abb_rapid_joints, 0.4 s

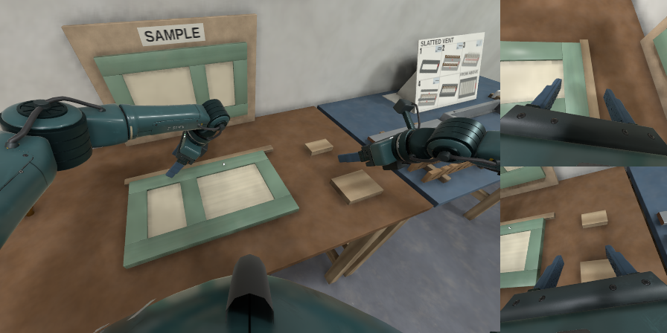R joints 99 74 -111 115 -112 34 27, 521 -283 130, 65 31 -70, 43 -90 -1, 79. L joints 87 15 -107 63 -110 106 142, 552 227 68, -4 67 -74, 100 6 1, 80. Torso joints 357. Base. Head 0 45. Camera 111 0 488, 71 0 -70, 0 -100 0
T_ROB_R: MoveAbsJ [99.2,74.3,-111.5,115.0,-112.3,34.4,27.2], vmax, fine, tool0;
T_ROB_R: g_MoveTo 78.6;
T_ROB_L: MoveAbsJ [87.1,14.5,-107.4,63.3,-110.0,106.0,142.4], vmax, fine, tool0;
T_ROB_L: g_MoveTo 79.7;
Set_torso [357.1];
Set_base [0.0,0.0,0.0];
Set_head [-0.1,44.7];

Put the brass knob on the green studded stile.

T_ROB_L: MoveAbsJ [87.1,14.6,-107.4,63.4,-110.0,106.0,142.5], vmax, fine, tool0;
Set_base [6.1,14.2,-0.9];
